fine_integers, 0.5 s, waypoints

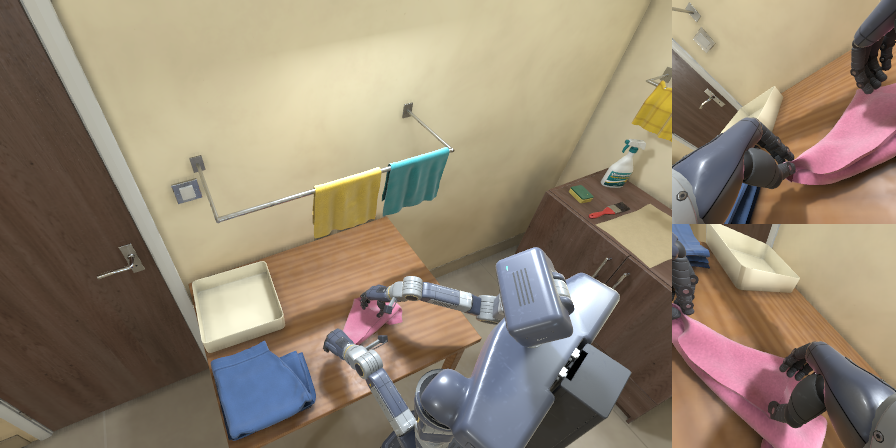R 504 -55 845, 1 12 -99, 99 17 3, 46, tips 15 16 124, 21 78 126, 4 77 125, -12 78 121, -28 81 110. L 493 140 852, 31 -7 -95, -95 5 -31, 1, tips 16 -37 125, 22 -53 126, 4 -53 125, -12 -47 122, -28 -49 109. Base. Camera 9 609 2159, 50 -48 -72, -69 -72 0
50364,-5468,84477,-19774,-23465,-1595,4647,1489,1616,12401,2089,7787,12554,399,7741,12512,-1209,7832,12137,-2767,8080,10968,49257,13974,85208,-20104,21387,-3918,69,1637,-3705,12474,2157,-5263,12635,446,-5285,12531,-1230,-4700,12152,-2788,-4877,10948,0,0,0

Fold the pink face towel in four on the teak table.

50383,-4704,82185,-19756,-23473,-1624,4655,1522,1606,12382,2164,7739,12526,375,7769,12536,-1215,7886,12132,-2763,8072,10968,49246,13944,85227,-20097,21395,-3921,0,2024,-7631,10349,1842,-2790,11414,430,-4278,12019,-1229,-4691,12150,-2780,-4874,10948,7,-1,2
